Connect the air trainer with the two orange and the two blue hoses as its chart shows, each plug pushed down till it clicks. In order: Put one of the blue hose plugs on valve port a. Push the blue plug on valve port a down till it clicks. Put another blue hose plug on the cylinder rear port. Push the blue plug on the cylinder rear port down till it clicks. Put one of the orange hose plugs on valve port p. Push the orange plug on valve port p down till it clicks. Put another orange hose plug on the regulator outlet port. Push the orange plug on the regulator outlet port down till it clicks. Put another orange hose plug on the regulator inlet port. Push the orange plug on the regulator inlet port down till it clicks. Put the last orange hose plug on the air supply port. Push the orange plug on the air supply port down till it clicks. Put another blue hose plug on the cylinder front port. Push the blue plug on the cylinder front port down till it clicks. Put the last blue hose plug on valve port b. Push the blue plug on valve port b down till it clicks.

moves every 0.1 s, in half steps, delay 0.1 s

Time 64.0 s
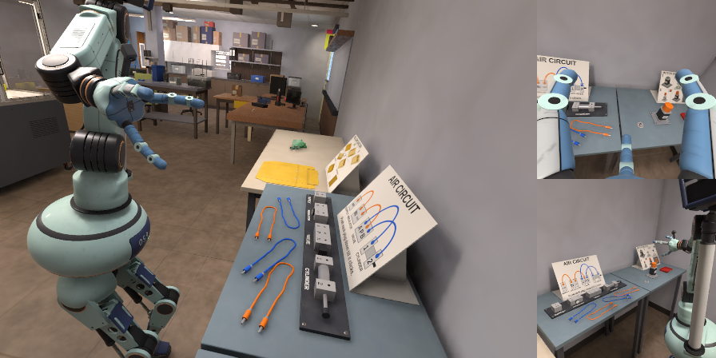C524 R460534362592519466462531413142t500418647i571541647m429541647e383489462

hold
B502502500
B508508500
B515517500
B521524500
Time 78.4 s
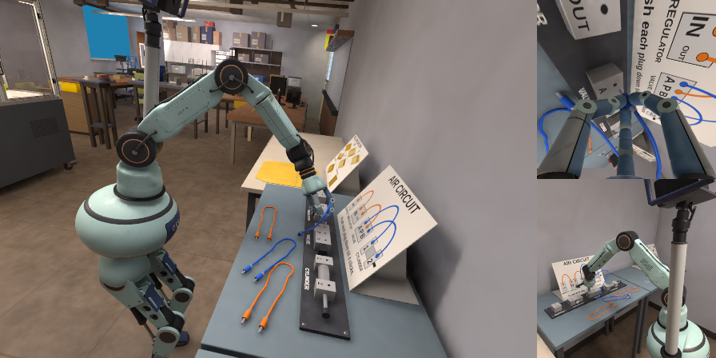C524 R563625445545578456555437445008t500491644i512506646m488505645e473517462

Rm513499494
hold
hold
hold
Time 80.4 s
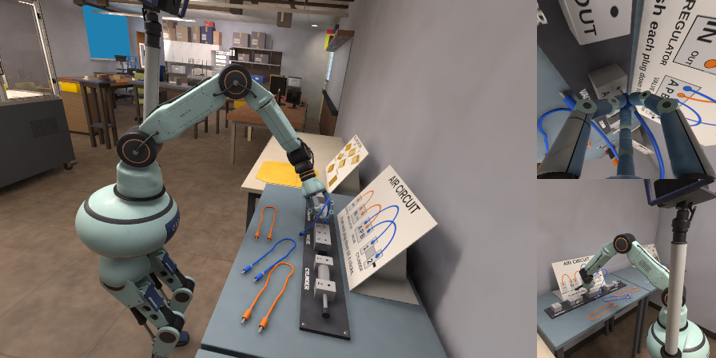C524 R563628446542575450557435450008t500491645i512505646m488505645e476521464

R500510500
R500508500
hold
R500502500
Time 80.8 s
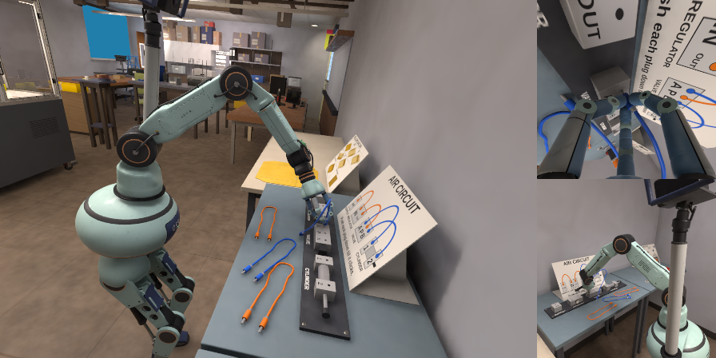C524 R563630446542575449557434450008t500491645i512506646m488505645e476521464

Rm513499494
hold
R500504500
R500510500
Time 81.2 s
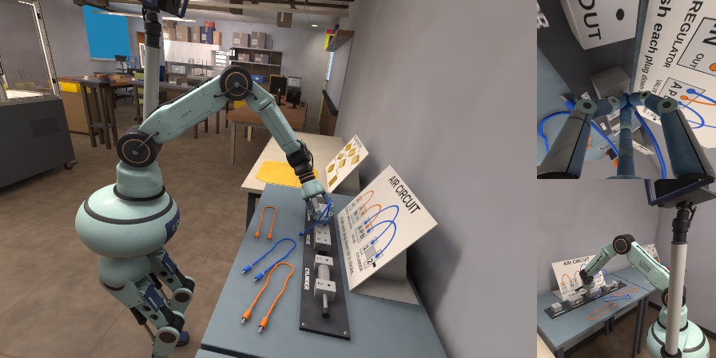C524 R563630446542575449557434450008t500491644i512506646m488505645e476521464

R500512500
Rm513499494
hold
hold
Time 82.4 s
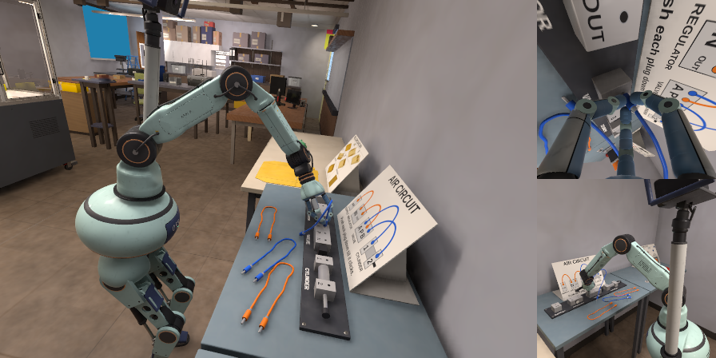C524 R563630446543577453558437449012t500490644i514507646m486507646e476520463

R501486494516492504500i501501500
Rt500496501
Rt500496502
R499500502502500501500t500496502i500501501m500501501
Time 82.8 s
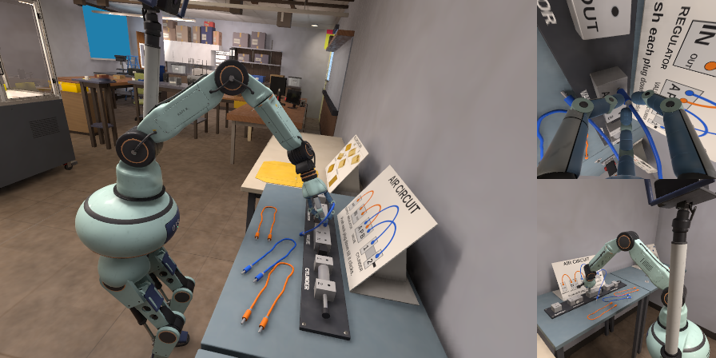C524 R564628445543582462562443446016t500486645i515508646m485508646e474517460

Rt500503501i497499501m503499501
hold
Ri496498500m504498500
Rt500503499i496498498m504498498
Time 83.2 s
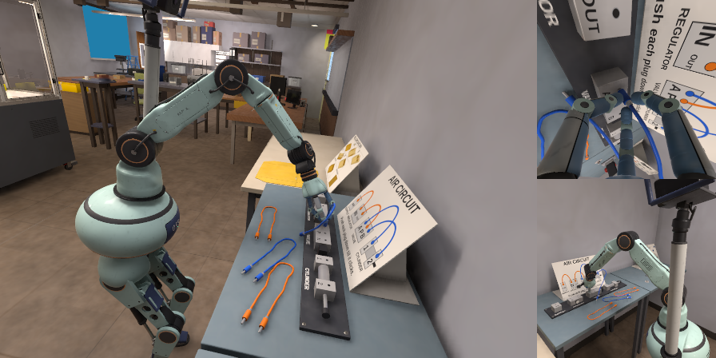C524 R564628445543582462562443446012t500488647i513508647m487507647e474517460

Rt500508496i489494494m510494494
Rt500513493i483490489m517490489
Rt500513493i483490489m517490489
R500506500
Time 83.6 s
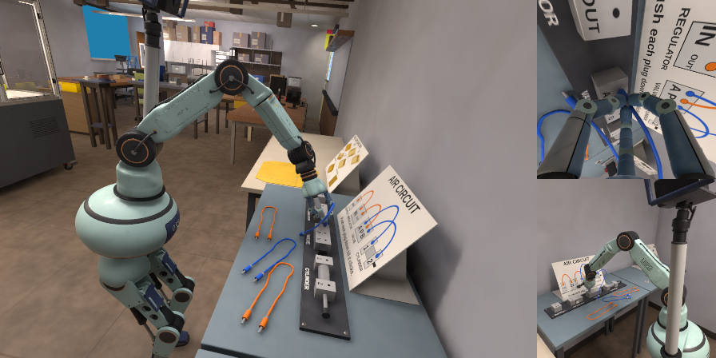C524 R564628445543582462562443446005t500491645i510505645m490505645e474517460

R500512500t500511494i484492490m516492490
R500516500i483491489m517491489
R500522500t500513492i481489487m519490487
R500526500t500514491i479488485m522488485
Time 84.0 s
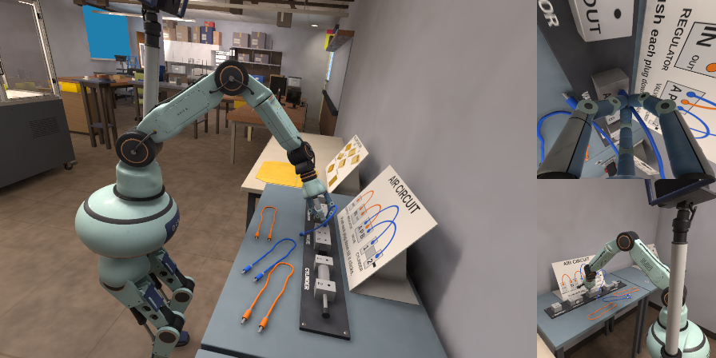C524 R564629445543582462562443446003t500493644i509506645m490505645e474518460

R500528500t500512493i481489487m519489487
Rt500507496i486491491m514492491
R501522498t500503499i491494495m509495495
R501520498t500499501i495496498m505497498
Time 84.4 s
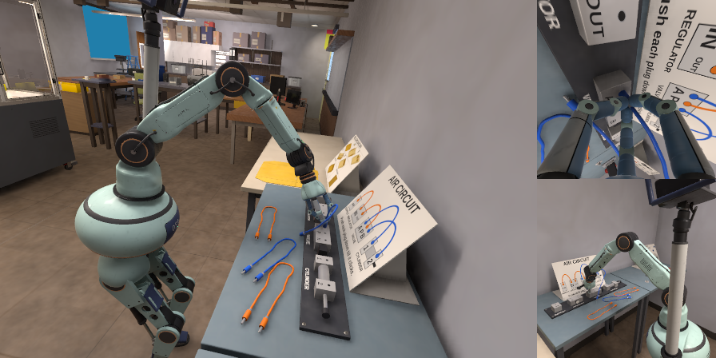C524 R563630446543582462561442446003t500495643i509507645m490506645e475518460

R501516498
hold
hold
hold
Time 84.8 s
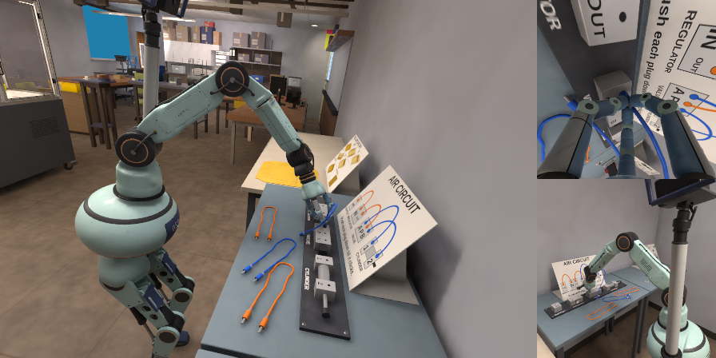C524 R563630446543582462561442446005t500494644i510508645m490507645e475518460

hold
hold
hold
hold
hold
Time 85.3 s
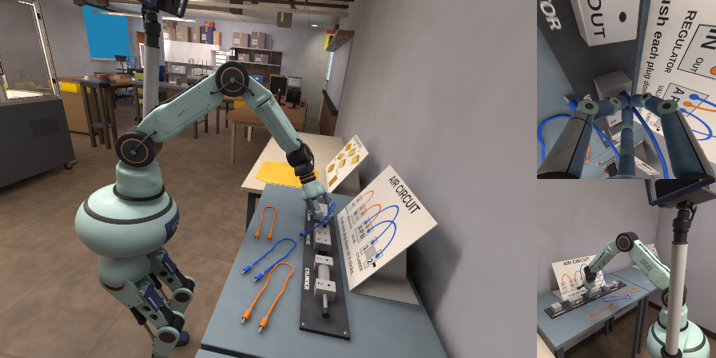C524 R563630446543582462561442446005t500494644i510508645m490507645e475518460

R502514496
R502512496i495495498
R502510496t500496501i498497499m502498499
Rt500489502i505501500m495502501
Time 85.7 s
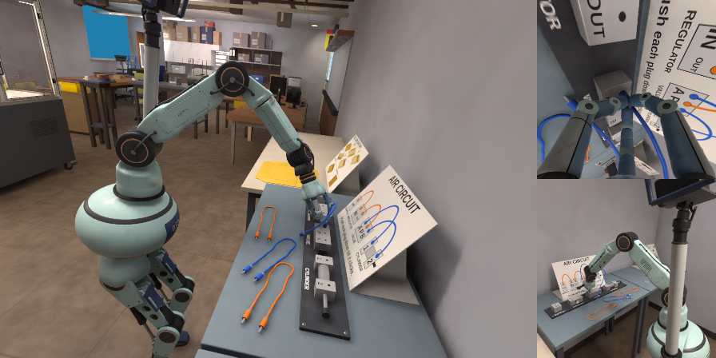C524 R563630446543582462561443446006t500493644i510508646m490507645e475518460

R501510498t500485502i509504501m491504501
R501506498t500488502i510504502m490505502
Ri508504501
R499496502i503501501
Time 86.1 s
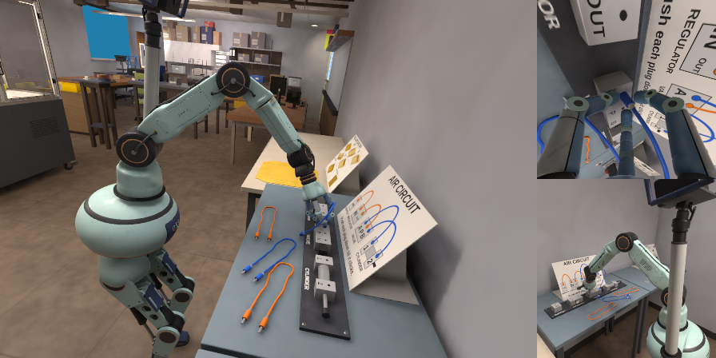C524 R564631445543582462562443446026t500480646i519511647m481511646e475519460

R495494504t500497500m499500500
R492490507502500501500i499500500
R481482515512500504500
R468476522523498508500
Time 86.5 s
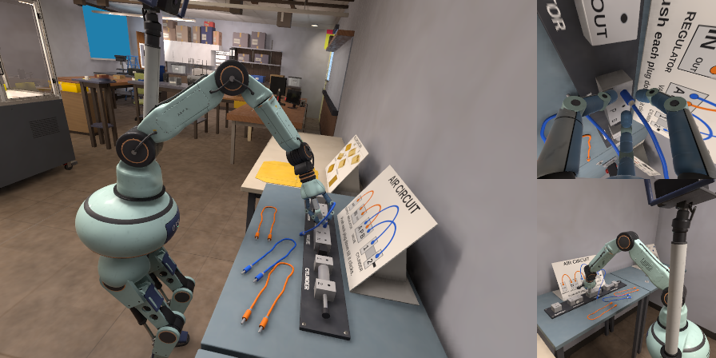C524 R562629447542583464562444445031t500477646i520512647m480511647e474517460

R457472522529498509500
R449472519533498511500t500501500
R449478502536498512500
R455492487536500512500
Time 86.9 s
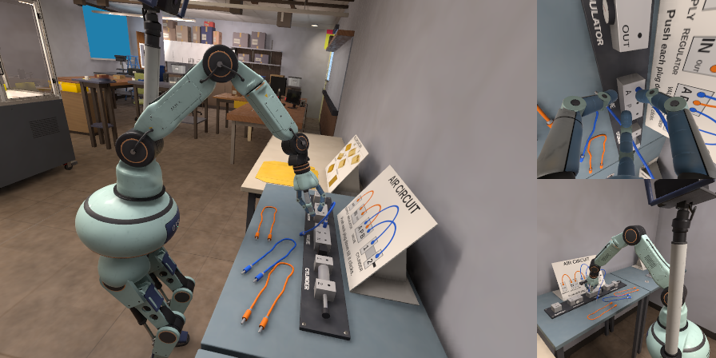C524 R552623451537591483566462435031t500477646i520512647m480511647e466509457

R464506474536500512500
R473518465536498512500
R484528467539498512500
R491534475537498511500
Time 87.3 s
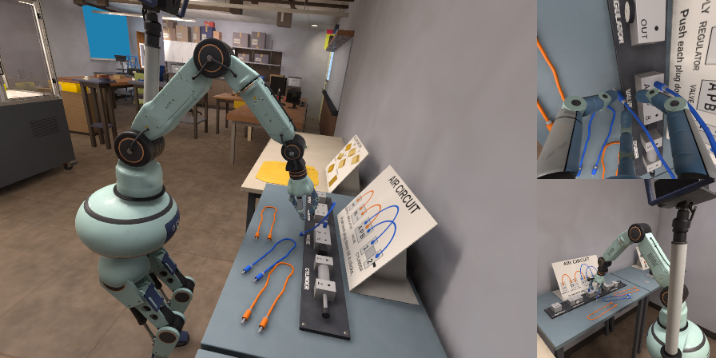C524 R545626446527595512569489428030t500477646i520512647m480511647e464507446

R497536485537498511500
R501532494536498510500
R504518497521500507500
hold
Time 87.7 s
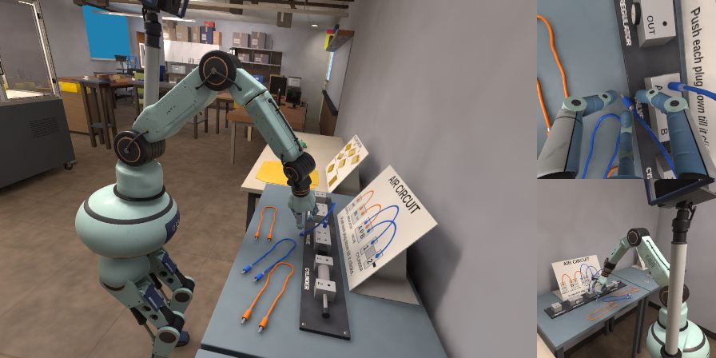C524 R544632444520592533569510429030t500477646i520512647m480511647e470514438

R497500501
hold
R498502499498500499500i499499500m501500500
R495514497493500496500t500505498i493495497m507496497
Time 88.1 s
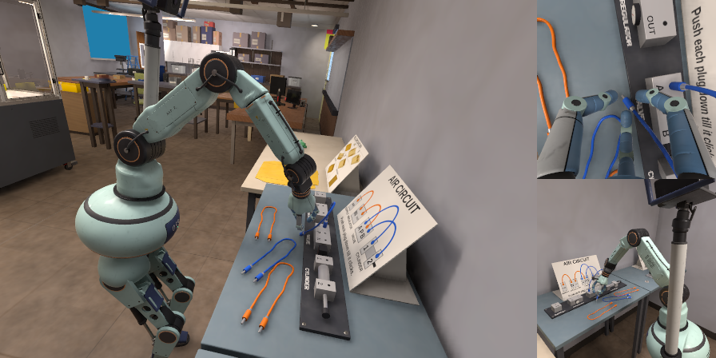C524 R544633444521592533569510428030t500477646i520512647m480511647e470514438

R490526497487500495500t500500501i499499500m501500500
R494532494486500497500t500506498i492495496m508496497
R499532493486500497500t500499501i502501501m498501501
R506528492488500496500
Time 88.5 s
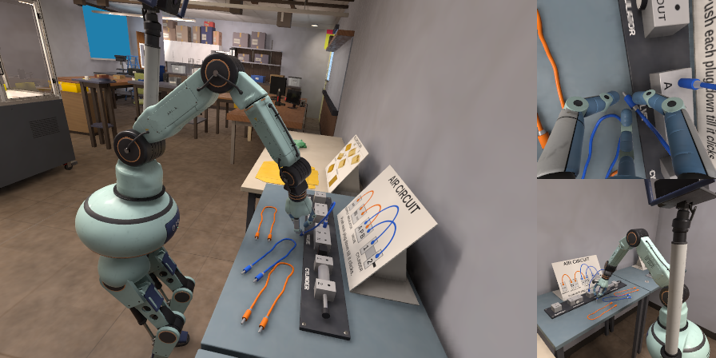C524 R543639443523594524569501428019t500482645i514508645m485509645e471515440

R508522493492500498500m496502502
R505512496
R503504499498500499500
hold
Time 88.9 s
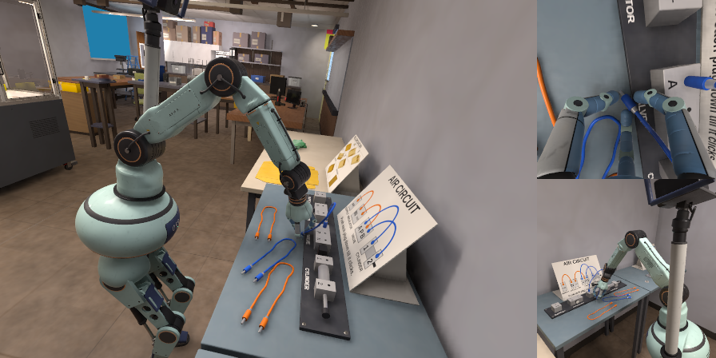C524 R544642442524595521570498428026t500479647i518510646m482511647e473517440

hold
R502502496505500498500t500501500i499500500m501500500
R504506493510500498500t500504499i495497498m505497498
Rt500505500i496498500m504498500
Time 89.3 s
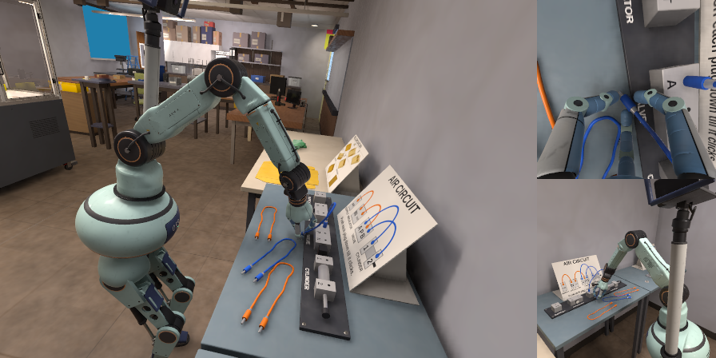C524 R545642441525594524570500428023t500480646i517510646m483510646e473518439

Rt500504500m504498500
R500500500t500504501i498499501m503498501
Rt500504500i497498500m504498500
Rt500505500i496498500m504497500
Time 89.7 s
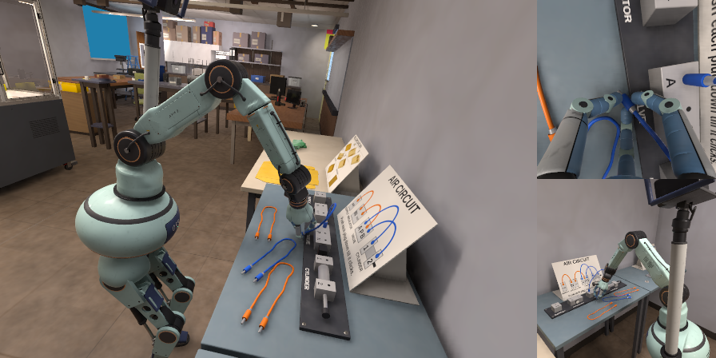C524 R545643441525594525570500428015t500485647i514508647m487508647e474518438

Rt500502499i497498499m503498499
Rt500506496i492495495m508495495
Rt500510495i487492492m513492492
Rt500511495i487493492m514493492
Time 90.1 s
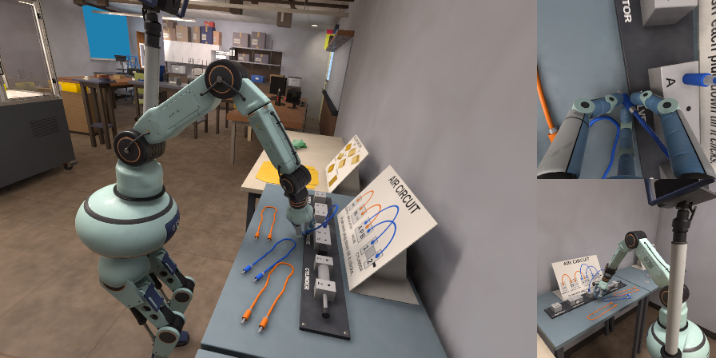C524 R545642441525594525570500428012t500487646i513507646m488506646e474518438

Rt500510495
R500496500
R500490500
R500484500t500508496i487494493
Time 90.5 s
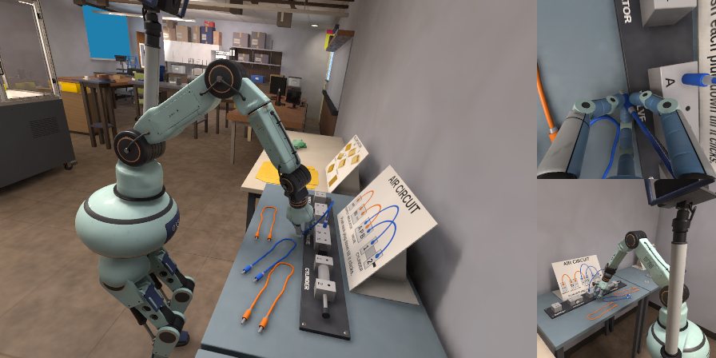C524 R545642441525594525569500428009t500489645i512506646m488506646e473518438

R500478500
R500472500
R500474500
R500484500t500506497m514494492
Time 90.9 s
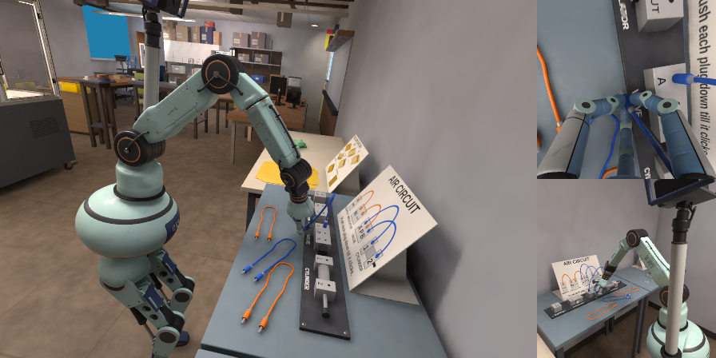C524 R545637441525594525569500428009t500490645i512507646m488506646e471515439

hold
hold
hold
Ri486495493m515495492
R499492493496500503500i485494492m516494491
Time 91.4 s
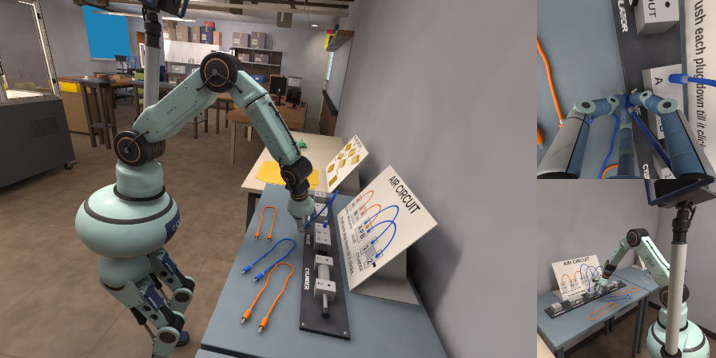C524 R545636441525594525570500428009t500490645i512507646m488506646e470514439

R501478480488500505500
R504468459480502508500
R504468437473506508500
R510468417468506506500i484494491
